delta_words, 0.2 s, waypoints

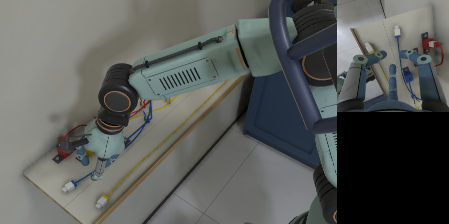R -168 664 490, -32 95 -1, -10 -2 99, 34, tips 0 -25 147, 22 12 147, -22 12 146. Base. Camera 728, 0 70 71, 100 0 0

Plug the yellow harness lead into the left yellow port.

R right 6 down 8 near 21 tipnear 11 cw 16 tipright 6 open 1t500500500i500500500m500500500 B500500500
